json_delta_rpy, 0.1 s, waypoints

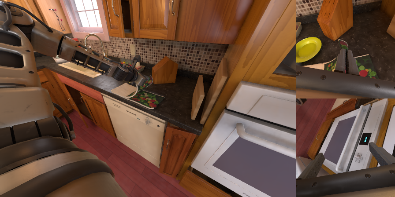R 342 -515 1230, 34 62 -71, 42 58 70, 110. L 533 414 1065, 89 4 -45, -12 -94 -32, 4. Head 39 36. Camera 108 55 1320, 63 51 -59, 63 -78 0

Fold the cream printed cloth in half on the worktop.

{"right": {"position": {"x": 0.0, "y": -0.2, "z": -0.1}}, "left": {"position": {"x": 0.6, "y": -4.0, "z": -0.3}, "rotation": {"roll": 0.5, "pitch": -0.1, "yaw": -0.4}, "grip": 0.03}, "head": {"pan": -0.1, "tilt": 0.0}}
